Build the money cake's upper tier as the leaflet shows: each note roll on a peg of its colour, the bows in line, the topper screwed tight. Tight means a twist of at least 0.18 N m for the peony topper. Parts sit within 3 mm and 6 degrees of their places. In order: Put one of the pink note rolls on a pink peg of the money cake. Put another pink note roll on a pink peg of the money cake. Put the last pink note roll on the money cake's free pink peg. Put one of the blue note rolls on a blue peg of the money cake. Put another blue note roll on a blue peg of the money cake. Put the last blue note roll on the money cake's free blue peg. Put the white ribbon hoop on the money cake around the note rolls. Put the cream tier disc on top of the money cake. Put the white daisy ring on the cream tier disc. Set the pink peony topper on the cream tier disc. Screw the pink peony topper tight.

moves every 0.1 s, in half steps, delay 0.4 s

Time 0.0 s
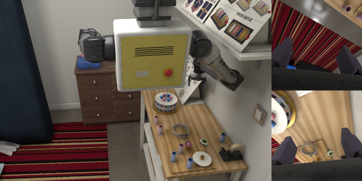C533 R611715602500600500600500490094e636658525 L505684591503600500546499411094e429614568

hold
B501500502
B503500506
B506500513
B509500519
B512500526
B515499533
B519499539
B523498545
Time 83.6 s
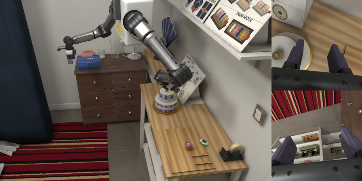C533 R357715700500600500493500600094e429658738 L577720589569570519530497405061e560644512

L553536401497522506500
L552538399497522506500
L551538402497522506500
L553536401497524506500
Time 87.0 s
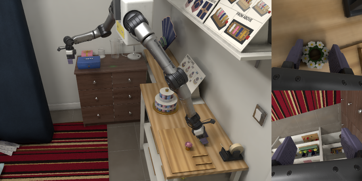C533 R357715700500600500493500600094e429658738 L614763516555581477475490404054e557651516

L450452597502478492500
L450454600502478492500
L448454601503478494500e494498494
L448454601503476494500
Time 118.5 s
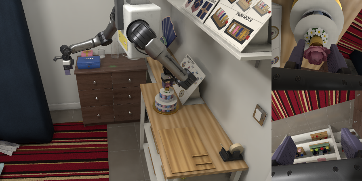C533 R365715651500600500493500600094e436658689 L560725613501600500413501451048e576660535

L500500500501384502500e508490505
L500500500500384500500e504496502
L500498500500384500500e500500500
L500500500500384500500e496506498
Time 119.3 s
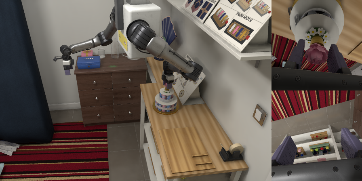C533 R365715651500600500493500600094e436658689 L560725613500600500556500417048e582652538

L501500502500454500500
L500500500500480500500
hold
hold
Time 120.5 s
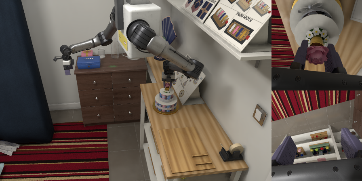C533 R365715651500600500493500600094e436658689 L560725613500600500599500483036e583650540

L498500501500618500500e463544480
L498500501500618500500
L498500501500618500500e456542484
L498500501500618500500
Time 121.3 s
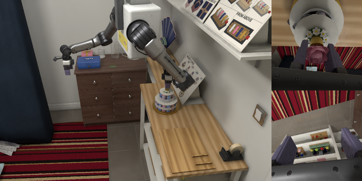C533 R365715651500600500493500600094e436658689 L560725613500600500477500403036e568667533

L498500501502618499500e437536500
L498500501502620499500
L498500501500620500500
L498500501500618500500e432528510
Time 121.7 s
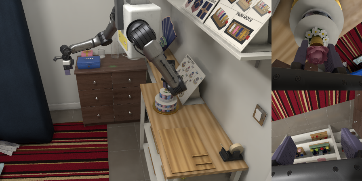C533 R365715651500600500493500600094e436658689 L560725613500600499413500450036e558674532

L498500501500618500500
L498500501500618500500
L498500501500618500500e448514514
L499500498500618500500e474508506
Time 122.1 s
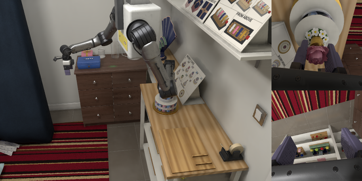C533 R365715651500600500493500600094e436658689 L560725613500600500405500530036e545680533

L499500498500618500500e489502502
L499500498500618500500e496500500
L498500501500618500500e497500499
L498500501500618500500e497502499
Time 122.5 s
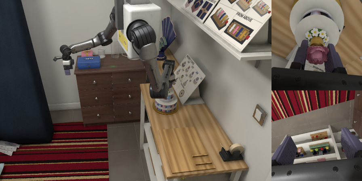C533 R365715651500600500493500600094e437658689 L560725613500600500458500591036e535683535

L498500501500612500514e499502498
L500500500500580500512e499500498
L500500500500546500500e504500495
L500500500500518500500
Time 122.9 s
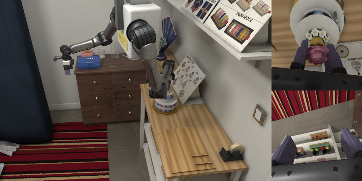C533 R365715651500600500493500600094e436658689 L560725613500600500538500592036e534684536

hold
L500500500500500500500
hold
hold
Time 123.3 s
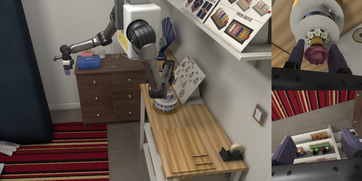C533 R365715651500600500493500600094e436658689 L560725613500600500571500570048e535684535

hold
L500500500500454500500
L500500500500408500500
L503500498500386500500
L502500499500384500500
L500500500500384500500
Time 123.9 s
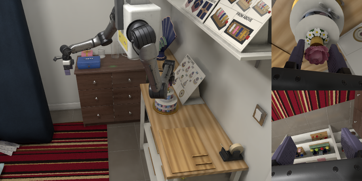C533 R365715651500600500493500600094e436658689 L560725613500600500572500570048e535684535

L500500500500384500500
L500500500501384502500
L500498500501384502500
L500498500498384501500
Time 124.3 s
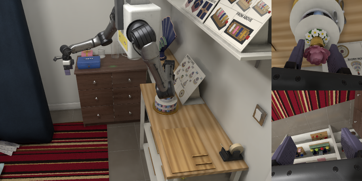C533 R364715651500600500493500600094e436658689 L560725613500600500498500600048e550678532

L500500500500384500500
L500500500500384500500
L500500500500384500500e543464510
L500500500500384500500
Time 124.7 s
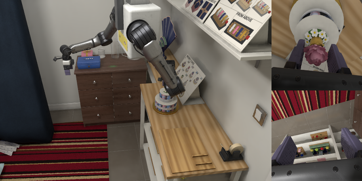C533 R365715651500600500493500600094e436658689 L560725613500600500425500566048e563671532

L500500500498384501500
L502498499498384501500
L501498502500384500500e531460517
L500500500500384500500
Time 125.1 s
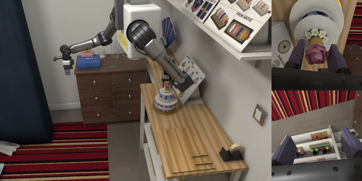C533 R365715651500600500493500600094e436658689 L560725613501600500401501490048e572663534

L498500501500384500500
L500500500500384500500e516478511
L500498500500384500500e503498501
L499500498498384501500e498504497
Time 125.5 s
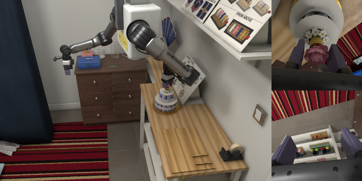C533 R365715651500600500493500600094e437658689 L560725613500600500440500420048e579655537

L503500501500384500500e500500500
L503500501500384500500e502500499
L499500498500384500500e502498499
L500500500500384500500e502498499
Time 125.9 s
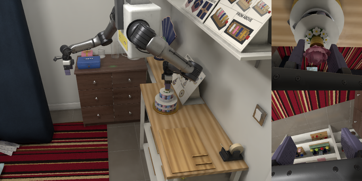C533 R364715651500600500493500600094e437658689 L560725613500600500518500402048e581652539

L500500500500390500481
L500500500500420500500e511484510
L500498500500454500500
L498500501500482500500
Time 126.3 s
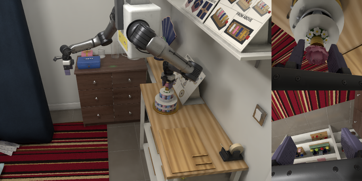C533 R365715651500600500493500600094e436658689 L560725613500600500584500446048e582652539

L500500500500494500500
hold
L498500501
hold
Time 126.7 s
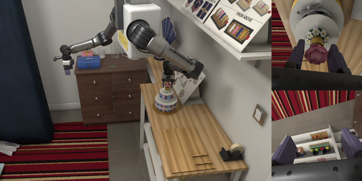C533 R364715651500600500493500600094e436658689 L560725613500600500600500493044e583649540

L498500501500500500492
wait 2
L498500501501542502500
L498500501501586502500e480532482
L498500501501608502500
L498500501501610502500
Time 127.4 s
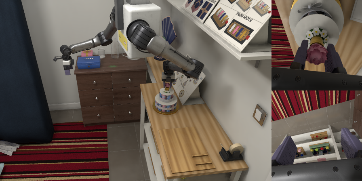C533 R365715651500600500493500600094e436658689 L560725613501600500600499494036e583649540

L498500501501608502500e470540481
L498500501501608502500
L498500501501610502500
L500500500501610502500e460540484
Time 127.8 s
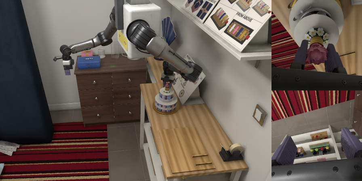C533 R365715651500600500493500600094e436658689 L560725613501600500581500441036e579655537

L500500500500610500500
L500500500500610500500
L500500500502610499500e454538490
L500500500502608499500
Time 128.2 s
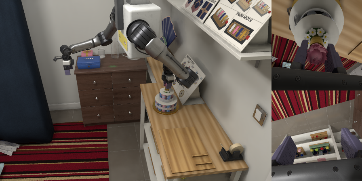C533 R365715651500600500493500600094e436658689 L560725613500600500518500402036e572663534

L500500500500608500500
L500500500500608500500e447536497
L500500500500608500500
L499500498500608500500
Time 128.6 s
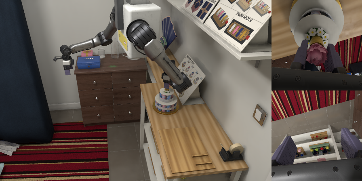C533 R365715651500600500493500600094e436658689 L560725613500600500444500417036e563671532

L499500498500608500500e439528503
L499500498500608500500
L499500498500608500500
L499500498500608500500
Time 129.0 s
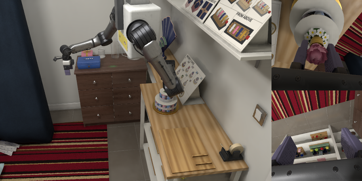C533 R365715651500600500493500600094e436658689 L560725613500600500402500479036e553677532

L499500498500608500500
L497500499500608500500e458512511
L497500499500608500500e478506506
L497500499500608500500e492502502
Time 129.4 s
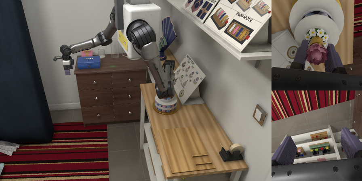C533 R365715651500600500493500600094e436658689 L560725613500600500415500552036e540682534

L497500499500608500500e497500499
L497500499500602500500e503500498
L497500499500574500500
L497500499500544500500
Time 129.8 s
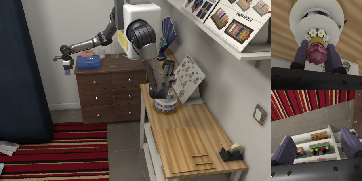C533 R365715651500600500493500600094e436658689 L560725613500600500475500597036e535684535

L497500499501520502500
Le502500499
L497500499500502500500
hold
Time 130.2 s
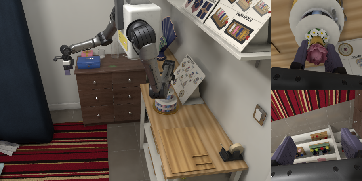C533 R365715651500600500493500600094e436658689 L560725613500600500535500594036e534684536

hold
L497500499500500500520
hold
hold
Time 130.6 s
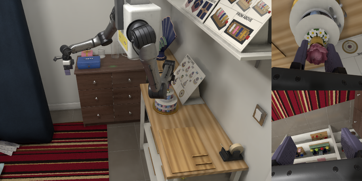C533 R365715651500600500493500600094e436658689 L560725613500600500540500592036e534684535

hold
hold
hold
L501496502
L502472499e525494495
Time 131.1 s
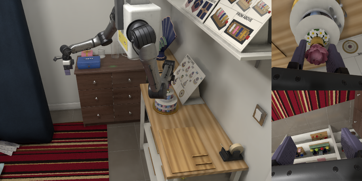C533 R364715651500600500493500600094e436658689 L560725613500600500540500591051e534684535

L502444496e541490490
L507422484e561484478
L509416469e576476464
L521434441e588470436
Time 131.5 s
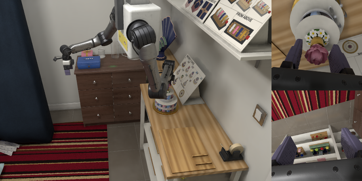C533 R364715651500600500493500600094e437658689 L560723613500600500540500591056e535684535

L527460416498500501514e587464411
L529488404e582458396
L529502404e573452392
L529510411e546462401
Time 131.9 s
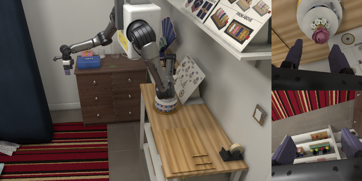C533 R365715651500600500493500600094e436658689 L562708607501600501540499591056e549679528

L524510423
L512506453
L504502484
hold
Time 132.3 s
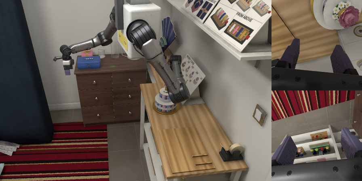C533 R365715651500600500493500600094e436658689 L568707588500600500540500591070e563671507

hold
hold
hold
hold
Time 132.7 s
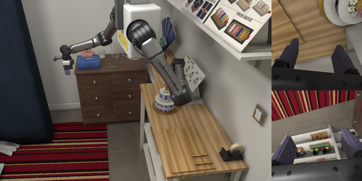C533 R365715651500600500493500600094e436658689 L569707582500600500540500591070e563669501

hold
hold
hold
hold
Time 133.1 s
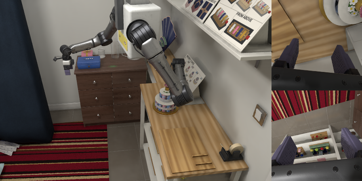C533 R365715651500600500493500600094e436658689 L569707582500600500540500591070e563669501

hold
hold
hold
hold
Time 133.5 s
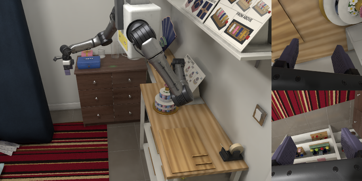C533 R365715651500600500493500600094e436658689 L569707582500600500540500591070e563669501

done
